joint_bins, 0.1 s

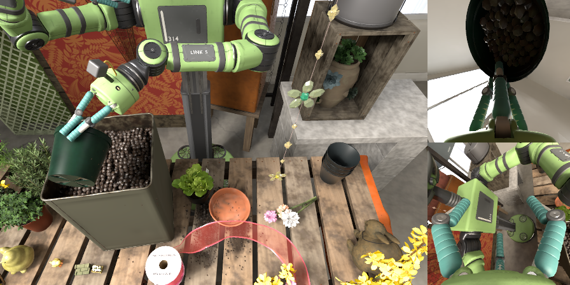R joints 97 46 -43 94 -30 94 -29, 330 -103 643, -35 80 -48, 93 37 -5, 102. L joints 93 6 -81 80 33 -42 -76, 646 -180 506, 76 -62 -22, 32 65 -69, 8. Torso joints 891. Camera 970 96 867, -63 0 -78, 1 100 -2

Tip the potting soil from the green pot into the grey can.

128 128 128 128 128 128 128 255 128 128 125 132 117 129 125 2 128
